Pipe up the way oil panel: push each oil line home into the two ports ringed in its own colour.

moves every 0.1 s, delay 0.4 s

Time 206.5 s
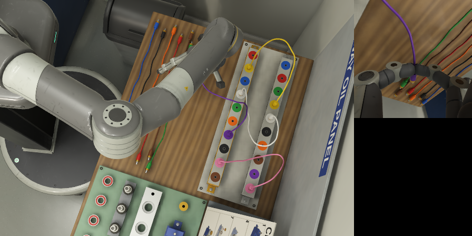C577 R514838369481598502407483467000t500491658i530613666m500511661r470611667e465733301

R500481484495498497500i500492504r500493504
R499471476492497495500r500494503e489471495
R499465471490496494500e485466494
R499462467489496494500i500497501e482462495
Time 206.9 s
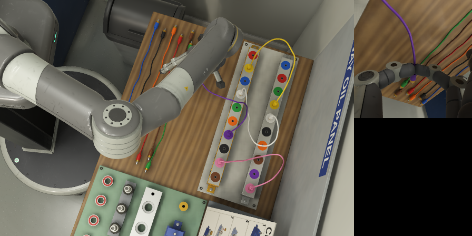C577 R514837369481598502407483467000t500491658i530603672m500511661r470602672e465731300

R500461467489496494500e481462496
R502464466488495493500e481466497
R505467463488495493500e481469499
R511472461487495493500e483475499
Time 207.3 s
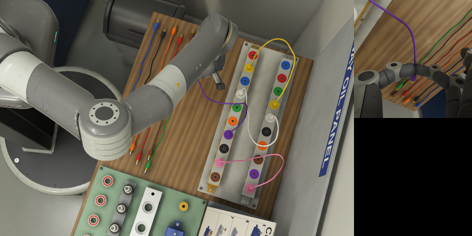C577 R514824357490599489408486464000t500491658i530596676m500511661r470595676e458716297

R516478459487495492500e488484499
R521486458487495492500e492491498
R525492458487495492500e497498499
R529498460487496492500e502505498
